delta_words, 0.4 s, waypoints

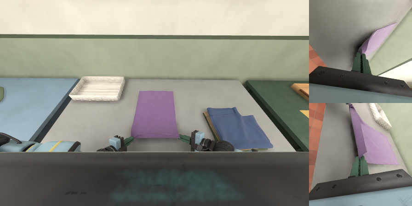R 149 576 229, -71 49 50, 1 -71 71, 2. L -132 571 213, 47 56 68, -1 -77 64, 3. Base. Head 0 50. Camera 628, 0 77 64, 100 0 0

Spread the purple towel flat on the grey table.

R left 4 down 4 near 16 tipaway 0 close 2 L left 5 down 17 near 18 tipleft 2 close 3 B500500500
